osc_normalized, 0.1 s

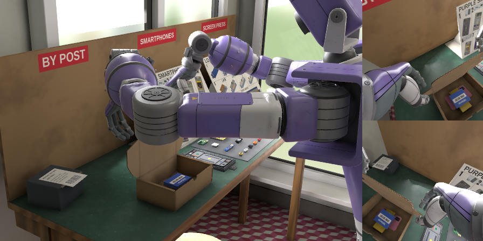R 590 -119 218, -36 21 -91, 93 9 -35, 22, tips 15 28 125, 21 65 125, 4 65 125, -12 66 122. L 587 122 217, -36 -21 -91, -93 7 35, 22, tips 15 -29 125, 21 -65 125, 4 -66 125, -13 -66 121. Base. Camera -130 1001 662, 51 -79 -34, -84 -54 2

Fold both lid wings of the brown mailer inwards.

[-0.003, 0.006, -0.016, 0.000, 0.000, 0.000, 0.54, 0.000, 0.000, 0.000, 0.000, 0.000, 0.000, 0.000, 0.000, 0.000, 0.000, 0.000, 0.000, 0.000, -0.003, -0.016, 0.000, 0.000, 0.000, 0.54, 0.000, 0.000, 0.000, 0.000, 0.000, 0.000, 0.000, 0.000, 0.000, 0.000, 0.000, 0.000, 0.000, 0.000, 0.000]
